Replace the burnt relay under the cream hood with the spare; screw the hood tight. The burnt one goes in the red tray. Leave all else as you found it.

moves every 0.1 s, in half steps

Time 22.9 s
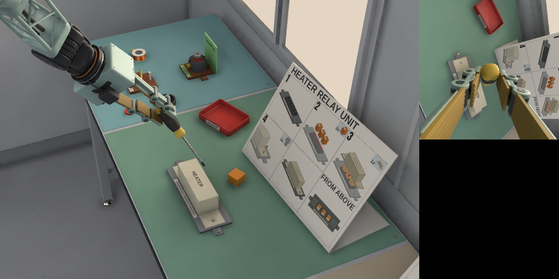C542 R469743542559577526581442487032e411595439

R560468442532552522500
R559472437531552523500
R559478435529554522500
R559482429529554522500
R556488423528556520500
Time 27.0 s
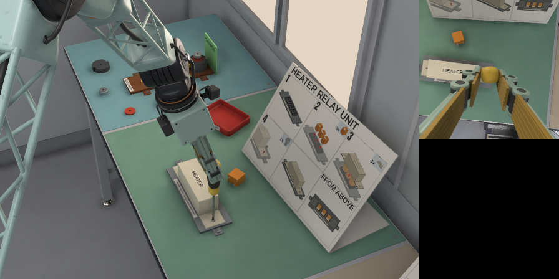C542 R498755505526596510539499408032e444588422

R507506499488496525500
R504506499488496525500
R504506499488496525500
R504506499491496522500
R503506500493498515500
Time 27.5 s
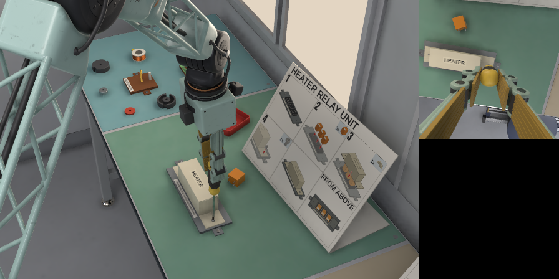C542 R499755505504600502542500409032e454593424

R501506499496498510500
hold
hold
hold
hold
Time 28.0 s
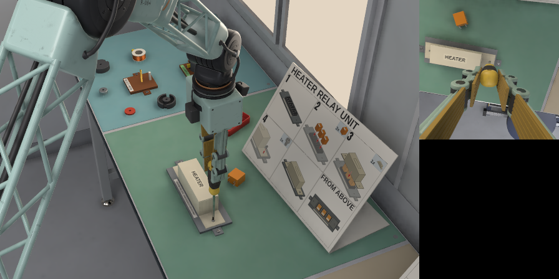C542 R500755505500600501543501410032e456594424

R500504503497478500500
R500502506497452500500
R499502504497434500500
R497502500500424500500
R497502497503420500500
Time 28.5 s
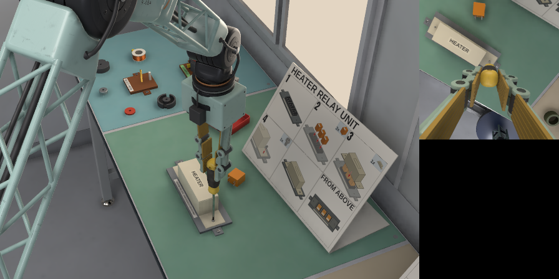C542 R499755506500600500579500439032e456595426

R499502499500422500500
R497502500500422500500
R497502500500422500500
R499502499500420500500
R499502499500422500500
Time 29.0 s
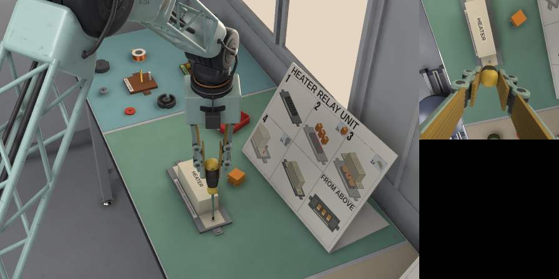C542 R499755505500600500599500511032e456595425

R500502497500422500500
R500502497500422500500
R500502497500422500500
R500502497499422499500
R500502497499422499500
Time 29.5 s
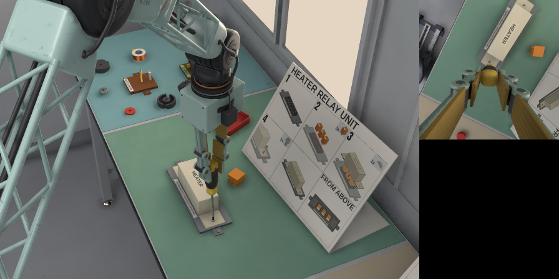C542 R498755505500600500564500577032e456594425

R501502499499422499500
R501502499500422500500
R501502499500422500500
R503502497500422500500
R503502497501422499500
